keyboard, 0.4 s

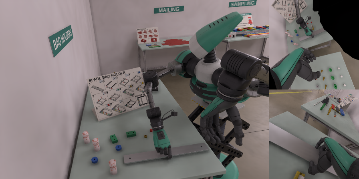R 119 712 716, 14 99 9, 14 7 -99, 31, tips 15 15 111, 16 77 110, 6 45 63, -10 42 56, -22 41 51. L 238 361 406, 21 89 -41, 41 -46 -79, 44, tips 15 -17 125, 21 -76 125, 4 -76 125, -12 -77 122, -27 -79 109. Base. Camera 717, -3 43 90, 100 7 0

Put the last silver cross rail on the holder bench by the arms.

R> r10 s1 x15
